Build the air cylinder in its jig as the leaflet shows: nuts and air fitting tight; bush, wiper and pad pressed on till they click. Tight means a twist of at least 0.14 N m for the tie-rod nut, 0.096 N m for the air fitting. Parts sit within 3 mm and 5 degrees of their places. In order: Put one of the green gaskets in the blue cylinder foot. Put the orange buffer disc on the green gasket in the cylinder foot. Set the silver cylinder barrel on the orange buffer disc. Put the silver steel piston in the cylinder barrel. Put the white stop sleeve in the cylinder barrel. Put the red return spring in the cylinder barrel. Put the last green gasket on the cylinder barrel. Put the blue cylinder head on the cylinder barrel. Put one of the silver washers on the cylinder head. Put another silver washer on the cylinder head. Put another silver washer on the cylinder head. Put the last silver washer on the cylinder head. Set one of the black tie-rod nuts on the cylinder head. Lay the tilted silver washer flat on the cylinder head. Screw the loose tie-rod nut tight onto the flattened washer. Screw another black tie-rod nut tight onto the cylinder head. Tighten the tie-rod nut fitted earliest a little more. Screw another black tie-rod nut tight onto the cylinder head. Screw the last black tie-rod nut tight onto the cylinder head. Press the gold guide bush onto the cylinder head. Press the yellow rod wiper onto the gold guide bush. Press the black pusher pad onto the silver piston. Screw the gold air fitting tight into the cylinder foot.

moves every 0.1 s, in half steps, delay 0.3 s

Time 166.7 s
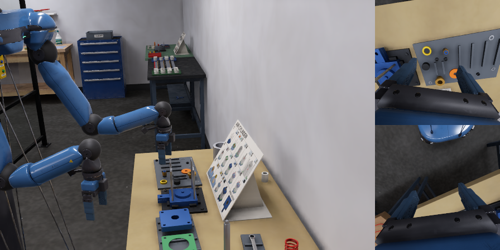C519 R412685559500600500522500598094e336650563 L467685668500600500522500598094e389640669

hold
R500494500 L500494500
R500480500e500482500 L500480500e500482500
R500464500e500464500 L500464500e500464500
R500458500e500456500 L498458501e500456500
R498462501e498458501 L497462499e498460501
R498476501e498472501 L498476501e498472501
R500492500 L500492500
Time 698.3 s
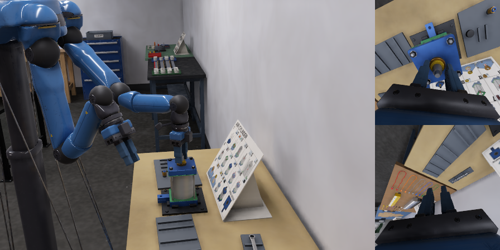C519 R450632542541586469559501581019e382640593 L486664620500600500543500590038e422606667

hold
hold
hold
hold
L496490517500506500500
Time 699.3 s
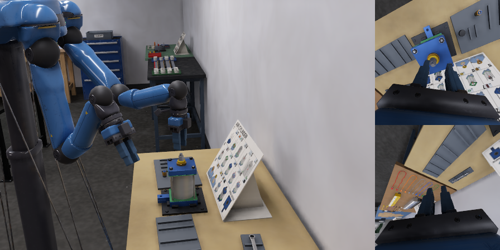C519 R450632542541586469559501581019e382640593 L485652625500600500548500588040e421608669

L485568576500524500500
L488576565500524500500
L489586553500522500503
L491592541500520500500
L494596530502518499500
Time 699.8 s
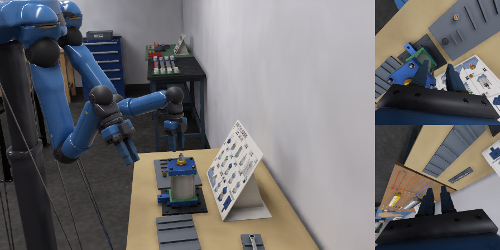C519 R450632542541586469559501581019e382640593 L481668649500600499569501572042e411624685

L497592521502514499500
L498574511500510500503
L498552504500506500495
L500526500
hold
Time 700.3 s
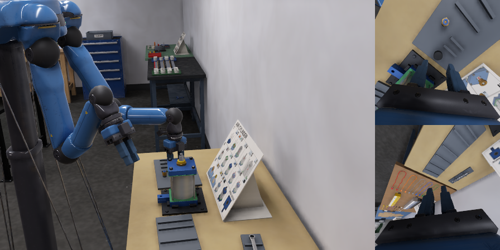C519 R450632542541586469559501581019e382640593 L479691657500600500579500562045e407628690

hold
hold
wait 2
L500518500
L502536499
L502546499499498498500
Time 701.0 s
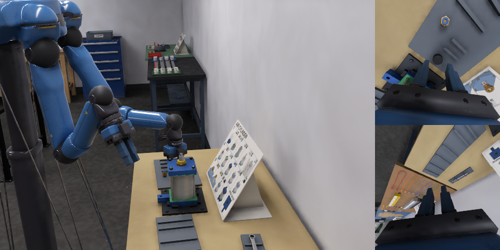C519 R450632542541586469559501581019e382640593 L479696657500600500580500560040e407628690

L503546501
L501536502
L500522500
hold
hold
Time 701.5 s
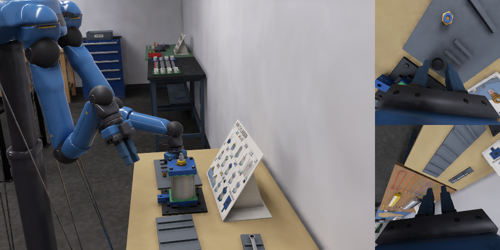C519 R450632542541586469559501581019e382640593 L479706657500600499579500561040e409626689

hold
L498500501500500500475
hold
L500500500
hold
hold
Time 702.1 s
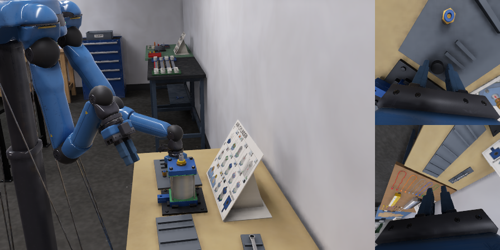C519 R450632542541586469559501581019e382640593 L479708657500600499579500561040e410626689

hold
hold
hold
L500480500
L500458500
L501440497501498502500
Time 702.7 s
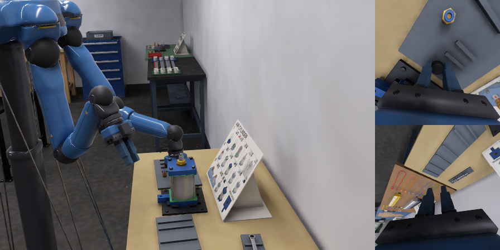C519 R450632542541586469559501581019e382640593 L479708657500600499579500561028e410626689

L500428493501496502500
L500414486500494500500
L503408479500494500500
L505406471501494502500
L507408462501494502500
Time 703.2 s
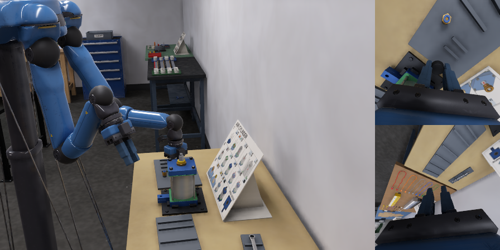C519 R450632542541586469559501581019e382640593 L480691655501600499578500563028e407628689

L508412457500492500500
L509414451500490500500
L511420443500490500500
L511426436500492500500
L512434430501492502500
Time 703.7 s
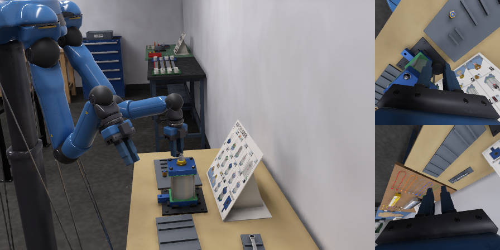C519 R450632542541586469559501581019e382640593 L482666645501600500573500569028e412622683

L515444424498490501500
L513468427498492501500
L511492440500494500500
L507512462499494498500
L504522483
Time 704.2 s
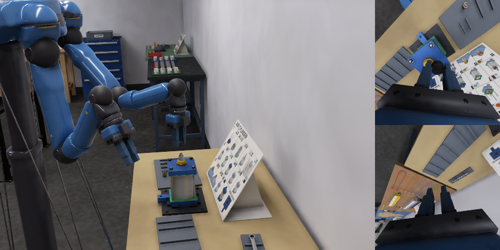C519 R450632542541586469559501580019e382640593 L485651627500600500567500574028e420611672

L500516496
L500504500
hold
hold
hold
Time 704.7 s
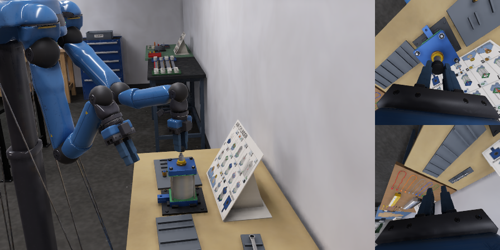C519 R450632542541586469559501581019e382640593 L486654620500600500565500576028e422605667

L499504498
L500508500
L498510501
L498510501
L500508500
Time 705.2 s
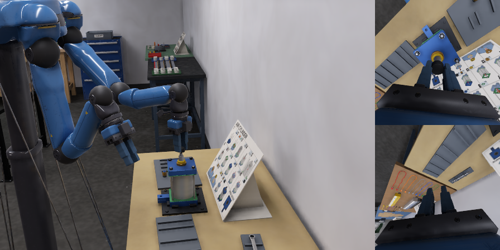C519 R450632542541586469559501581019e382640593 L486654620500600500565500576028e422605667

L500506500
L500506500
hold
hold
L500502500500500500506
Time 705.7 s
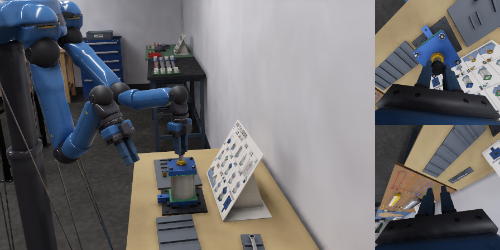C519 R450632542541586469559501581019e382640593 L486657620500600500565500576028e422606667

L500506500
L500508500
L500508500
L500506500
hold
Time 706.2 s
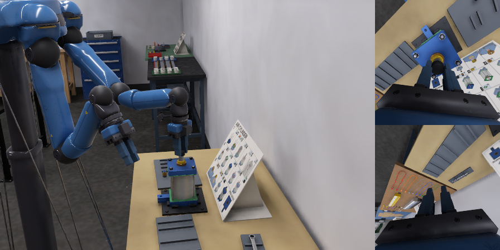C519 R450632542541586469559501581019e382640593 L486658620500600500565500576029e422606667

hold
hold
hold
L500504500500500500490
L500502500500500500514
L500502500500500500508
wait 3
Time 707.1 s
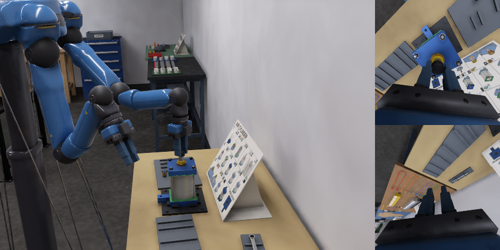C519 R450632542541586469559501581019e382640593 L486658620500600500565500576029e422606667

hold
L500498500
L500486500
L500474500
L500470500
L498474501
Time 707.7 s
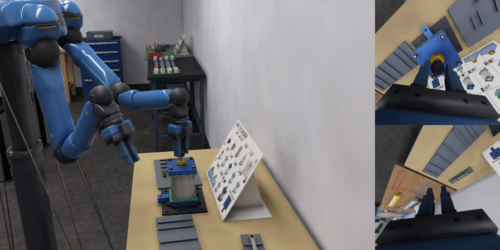C519 R450632542541586469559501581019e382640593 L486659620500600500565500576037e422606667

L498484501
hold
hold
R501510523500496500500 L498492511500494496500
R504522550501492502500 L495486525499488491500
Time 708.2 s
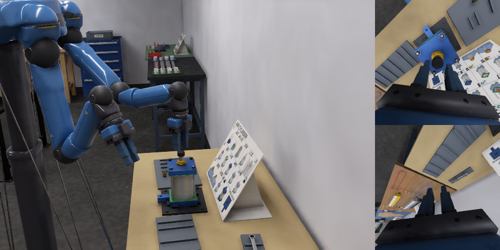C519 R450632542541586469559501581019e382640593 L486653620500600499565500576037e422605667

R505534573502488503500 L486482552497482485500
R506540589502482503504 L479480578495476482500
R507544598504478502500 L473482594494472480500
R509546602504476502500 L471482602496472479500
R510546601504472502500 L470484605497470481500
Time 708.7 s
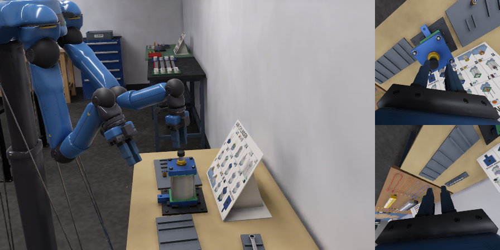C519 R451637551541587472555501584019e377641598 L485650625507600499558497581037e418612671

R509548599504470502500 L471486607497470481500
R509548599504468500500 L471488607498470482500
R510546601504468500500 L470488605498470482500
R509546602504466500500 L469488606499468484500
R510546603505464497500 L468488609500468486500
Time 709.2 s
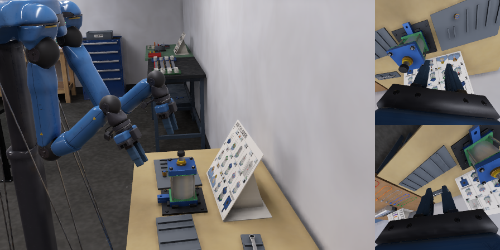C519 R454651581545588486530500595023e359641604 L476645656529596499530492595037e399632691

R510548603504464495504 L469488611500468488500
R510546601504466495500 L468488609501468490500
R510546601504466495500 L468488609503468491500
R510546601505466492500 L468490609505470492500
R509546602503466491500 L466490610503470493500
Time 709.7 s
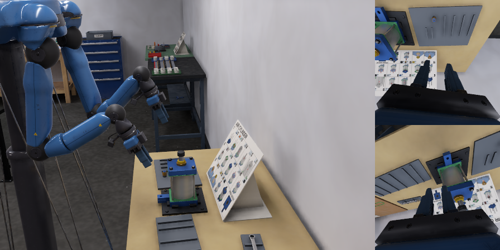C519 R456664609548588503499497600023e353639600 L467641685541591507500492600037e384639703

R510544603503468491500 L466488610502470496500
R511544602503470491500 L466488610502470496500
R510546601502470489500 L466490610504470495500
R510544601502472489500 L466490610501472494500
R510544601502476489500 L465490608501472494500
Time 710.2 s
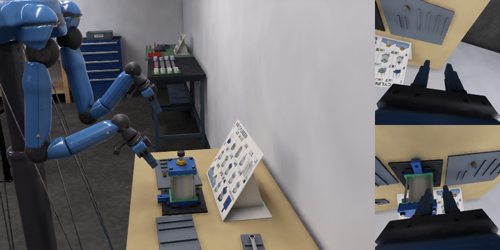C519 R458676637551584520468496595027e356640596 L458638715543588521471491595037e374641709

R512542599502478492500 L465488608501474497500
R509540592502482492500 L465488608501476497500
R507532574503486493500 L465490608498476497500
R506524553501492494500 L465490608497478495500
R504510528501496497500 L464488607497482495500
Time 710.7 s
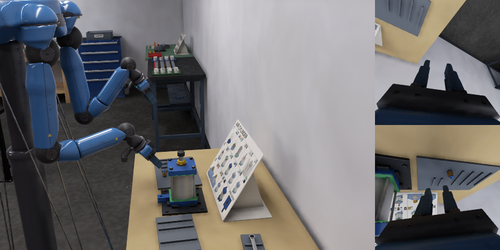C519 R461689664552579533447499585027e366641599 L448635744540586531448493585037e370641712

R501502509 L465488601497484495500
L471490581498486497500
L480492558499492498500
L492496532500496500500
hold
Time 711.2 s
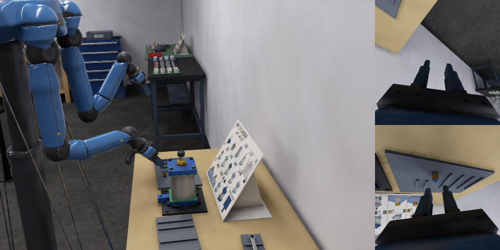C519 R462693674552577536443501582027e370641602 L439632770538586534435499576037e373640717

R500500500
hold
R501502502
R510514505
R519530507502502499500
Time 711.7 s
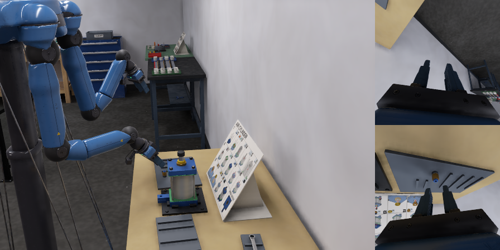C519 R462693674552577536443500582027e370641602 L437631778537586536432500573037e375640720

R520540509
R517542511
R509534506
R504522502
R500510500
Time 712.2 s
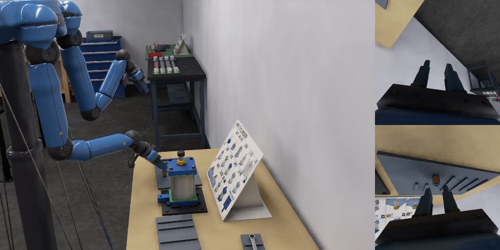C519 R465700676553576536443500582027e374641605 L437631778537586536432500573037e375640720

hold
hold
R500500500500500500473
hold
hold
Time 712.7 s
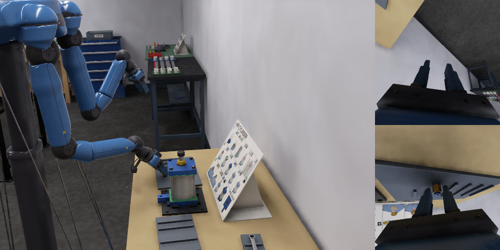C519 R466705677553576536443500582027e375641606 L437631778537586536432500573037e375640720

hold
hold
hold
hold
hold
